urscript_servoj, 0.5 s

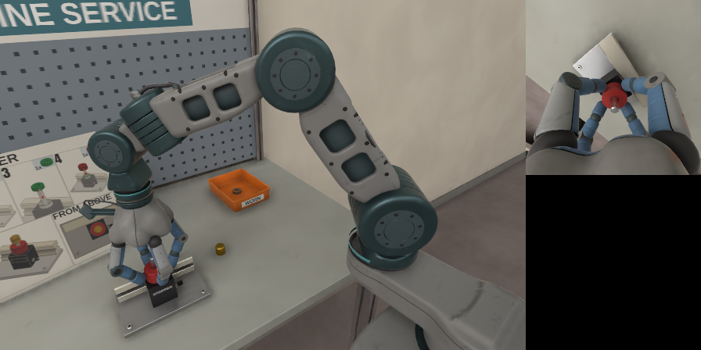R joints -6 -46 27 92 0 61 134, 480 350 83, 0 0 -100, 15 -99 0, 43, tips 0 -30 155, 32 0 157, 0 32 157, -29 0 157. Torso joints 582. Base. Camera -12 397 515, 75 -46 -47, -54 -84 -4
servoj([-0.1071, -0.8071, 0.4709, 1.6022, -0.0047, 1.0701, 2.3430])
rq_move(187)
set_thumb([0.000, -0.030, 0.155])
set_index([0.032, 0.000, 0.157])
set_middle([0.000, 0.032, 0.157])
set_ring([-0.029, 0.000, 0.157])
set_torso([0.582])
set_base([0.000, 0.000, 0.0000])

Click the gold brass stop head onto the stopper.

servoj([-0.1126, -0.7999, 0.4497, 1.5901, -0.0055, 1.1031, 2.3464])
rq_move(171)
set_thumb([0.000, -0.035, 0.157])
set_index([0.036, 0.000, 0.157])
set_middle([0.000, 0.036, 0.157])
set_ring([-0.036, 0.000, 0.158])
set_base([0.000, 0.000, 0.0004])
